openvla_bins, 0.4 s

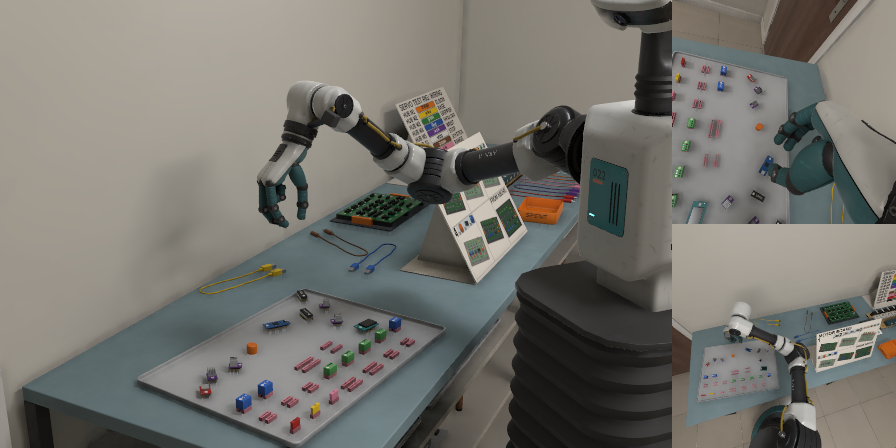R -84 -14 1537, 23 93 28, -84 34 -43, 24, tips 15 27 124, 24 66 125, 6 66 125, -10 40 66, -21 39 60. Base. Camera 722, 0 -95 -31

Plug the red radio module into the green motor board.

128 152 137 128 128 128 63 128 128 128 128 128 128 128 128 128 128 128 128 128 128 128 128 128 128
